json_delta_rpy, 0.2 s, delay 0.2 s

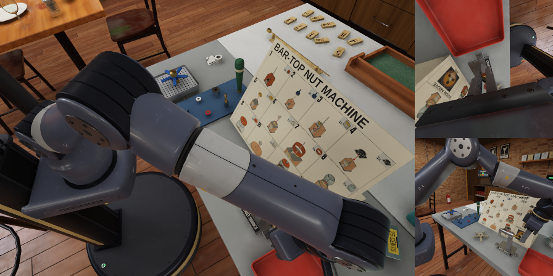R 517 -311 113, -17 27 -95, -96 -28 9, 11. Base. Camera 400 -405 646, 3 57 -82, 97 -20 -11

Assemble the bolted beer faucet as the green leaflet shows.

{"arm": {"position": {"x": 0.4, "y": -3.5, "z": 0.7}, "rotation": {"roll": -0.4, "pitch": -0.2, "yaw": -0.1}, "grip": 0.00}}
